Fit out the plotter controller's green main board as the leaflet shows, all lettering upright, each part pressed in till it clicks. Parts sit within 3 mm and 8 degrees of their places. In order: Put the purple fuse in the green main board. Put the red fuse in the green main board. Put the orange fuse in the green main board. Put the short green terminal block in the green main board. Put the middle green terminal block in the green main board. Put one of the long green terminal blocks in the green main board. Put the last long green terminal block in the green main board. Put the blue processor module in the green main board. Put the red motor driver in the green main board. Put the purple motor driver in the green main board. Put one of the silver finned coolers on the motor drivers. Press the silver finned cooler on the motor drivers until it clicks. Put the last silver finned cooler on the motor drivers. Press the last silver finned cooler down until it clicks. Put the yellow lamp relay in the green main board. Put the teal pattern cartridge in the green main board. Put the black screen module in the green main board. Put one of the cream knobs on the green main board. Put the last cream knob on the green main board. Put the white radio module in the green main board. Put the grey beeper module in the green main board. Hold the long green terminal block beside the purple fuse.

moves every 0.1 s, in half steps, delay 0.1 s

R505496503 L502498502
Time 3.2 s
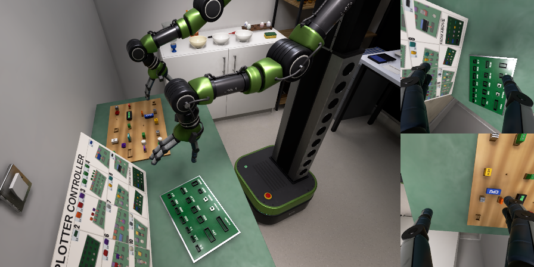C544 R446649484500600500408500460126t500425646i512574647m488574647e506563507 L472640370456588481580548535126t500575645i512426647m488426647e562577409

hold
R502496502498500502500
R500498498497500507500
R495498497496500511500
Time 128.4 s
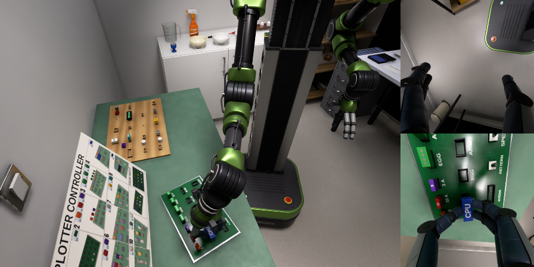C544 R498672324506600504587493549011t500486644i512515646m488514646e528612415 L646673433495593464512537592126t500575645i512426647m488426647e658600521

hold
R498502502499496496500
R498506502496492493500
R498508502
hold
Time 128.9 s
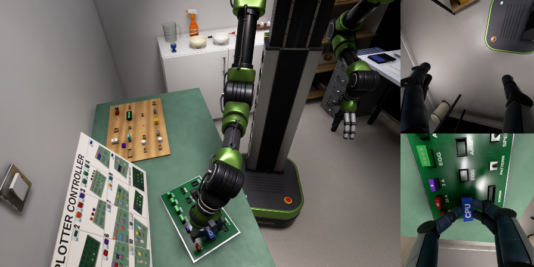C544 R498673324509600503585491551011t500486644i512515646m488514646e528612416 L647673433495593464512537592126t500575645i512426647m488426647e658600521

R500502502500498498500
Rt500528485i500472485m500470483
hold
hold
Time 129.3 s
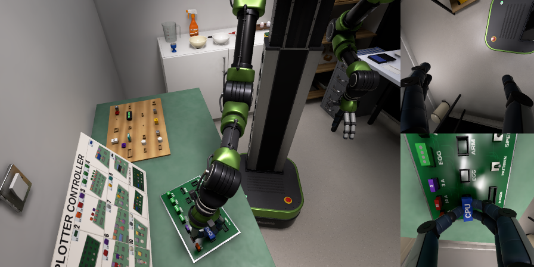C544 R498674324510599503585490552011t500486644i512515646m488514646e527612416 L646673433495593464512537592126t500575645i512426647m488426647e658600521

R500500502
R502502502500500498500
R502504500
hold
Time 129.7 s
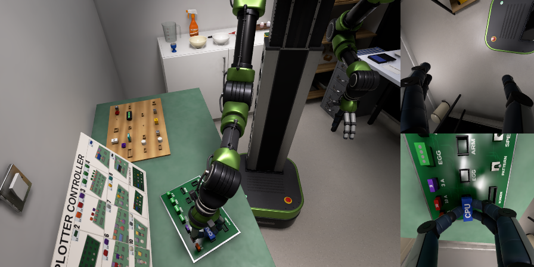C544 R498674324510599503584490552011t500486644i512515645m488514646e527612416 L646673433495593464512537592126t500575645i512426647m488426647e658600521

R500506500
R500510502
R500514502
R500516502
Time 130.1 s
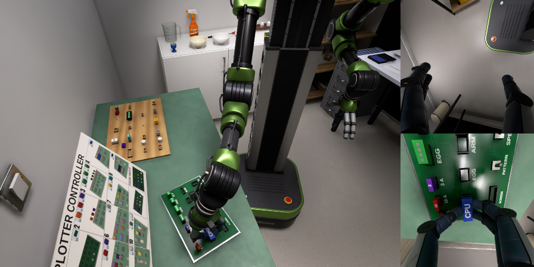C544 R498675324511599503584489553011t500486644i512515645m488514646e527612415 L647673433495593464512537592126t500575645i512426647m488426647e658600521

R500520502
R500524502
R500526502
R500528502t500531480i500474487m500474487
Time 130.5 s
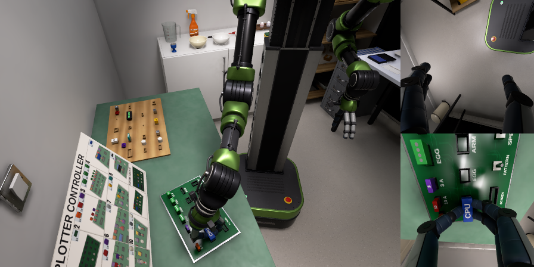C544 R498675324511599502584490553011t500486644i512515645m488514645e527611415 L647673433495593464512537592126t500575645i512426647m488426647e658600521

R500502498
hold
hold
hold
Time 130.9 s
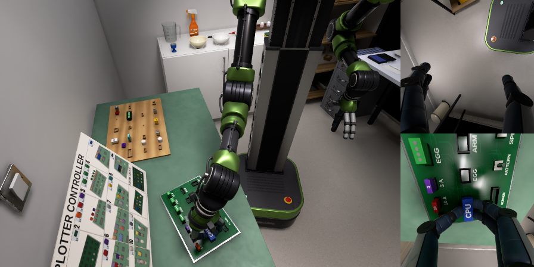C544 R498676324511599503584489552011t500487643i512516645m488515646e527611415 L647673433495593464512537592126t500575645i512426647m488426647e658600521

Rt500530482m500471485
hold
R502496500t500526486i500476490m500475489
R502496502t500511495i500490496m500489496
Rt500499500i500501500m500501500
R502496502t500498500i500502500m500502500
hold
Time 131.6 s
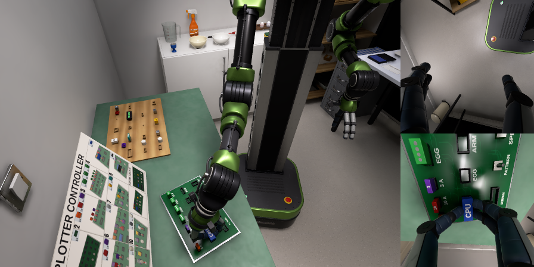C544 R498676324511599503584489552015t500485643i512517646m488516647e527612415 L646673433495593464512537592126t500575645i512426647m488426647e658600521

hold
hold
R500488502
R500476502t500501499
R500458502
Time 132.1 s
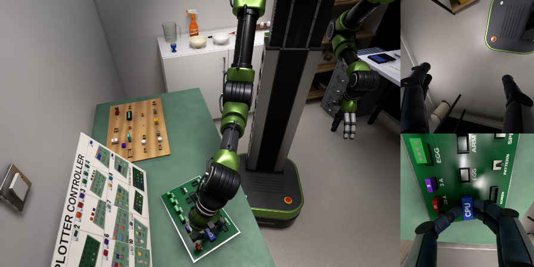C544 R498675324511599503584489552017t500484643i512518646m488517646e527612416 L646673433495593464512537592126t500575645i512426647m488426647e658600521

R500444502t500501499
R500434502t500499501m500502500
R500432502t500496502i500501500
R500440502m500502500
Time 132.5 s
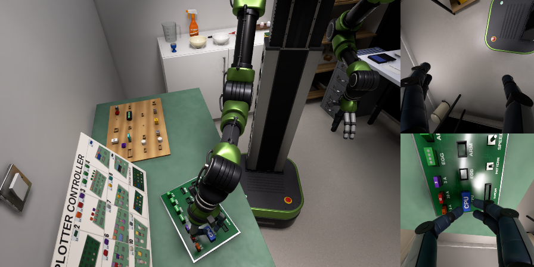C544 R498666324511599503585490552017t500484643i512518646m488518646e527612416 L647673433495593464512537592126t500575645i512426647m488426647e658600521

R500454502t500496502i500502501
R500470502m500501500
hold
hold
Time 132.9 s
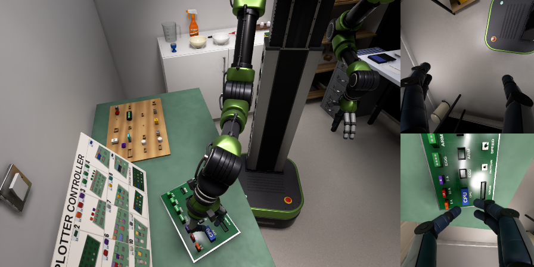C544 R498659324511599503584489552023t500480645i512520647m488519646e527612415 L646673433495593464512537592126t500575645i512426647m488426647e658600521

hold
hold
B499500500
B491497499
B476492499
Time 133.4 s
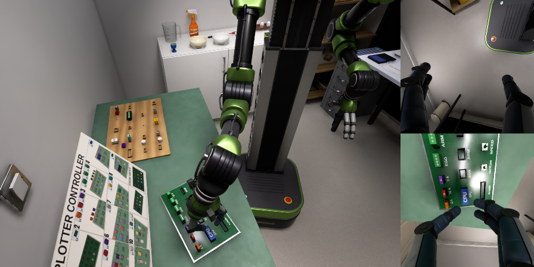C544 R498659324511599503584489552023t500480645i512520647m488520647e527611415 L646673433495593464512537592126t500575645i512426647m488426647e658600521

B462487499
B455485498
B456486498
B464489498
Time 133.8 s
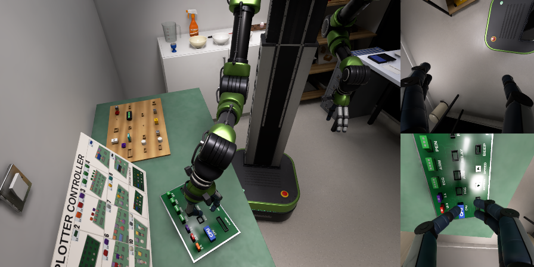C544 R495659339511599503585489552023t500480645i512520647m488520647e524612431 L644673447495593464513536592126t500575645i512426647m488426647e655599536

B480493499
hold
hold
hold
